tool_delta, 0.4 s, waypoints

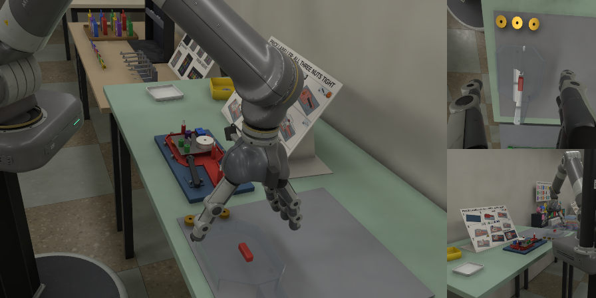R 84 482 563, -1 100 1, 91 0 41, 152, tips 0 -93 176, 30 89 181, 0 90 178, -30 91 178. Base. Camera 1450, 5 51 86, 100 -9 0

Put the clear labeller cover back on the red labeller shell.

R486498522500499500500t500500500i500506496m500500500r500500500
